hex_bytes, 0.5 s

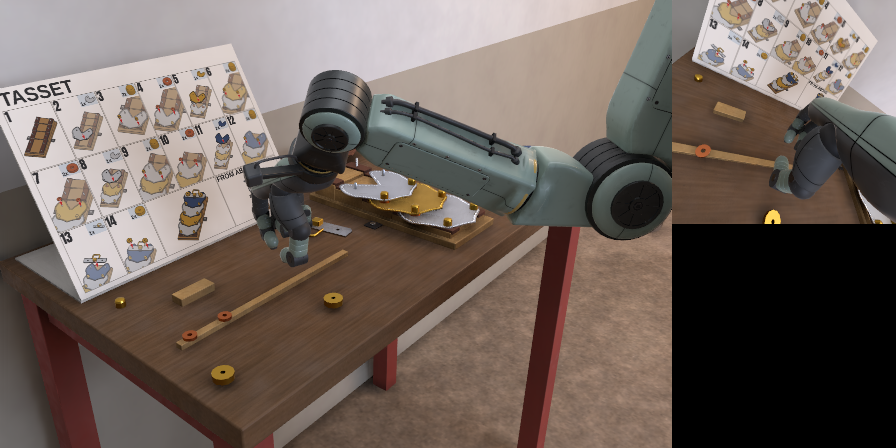R -78 429 793, 0 100 1, -48 -1 88, 15, tips 22 33 129, 23 80 131, 8 53 90, -13 49 80. Base. Camera 1277, 0 43 90, 100 1 0

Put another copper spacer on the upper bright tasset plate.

C22613850800800800DF2800800800800800800800800800800800800800800800
